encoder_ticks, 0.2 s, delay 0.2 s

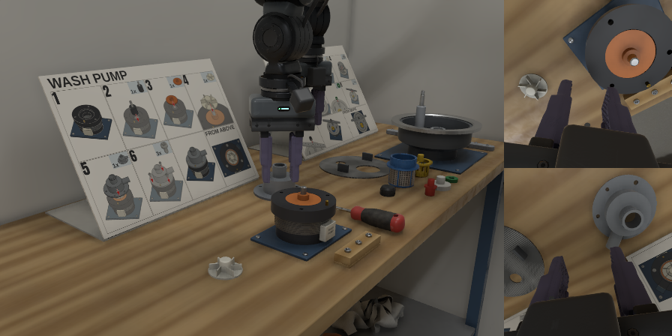R joints 104 21 -126 82 -61 17 -6, 562 -172 151, 0 0 -100, 39 92 0, 46. L joints 96 23 -113 106 -69 0 126, 429 96 129, 0 0 -100, -72 -69 0, 34. Torso joints 584. Base. Camera -4 689 374, 61 -73 -31, -77 -64 0
3230,2286,613,2979,1357,2242,1980,46,3139,2312,765,3258,1265,2043,3480,34,584,0,0,2048

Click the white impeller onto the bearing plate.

3228,2286,612,2977,1358,2241,1979,46,3119,2449,714,3260,1306,2007,3340,34,586,0,0,2048
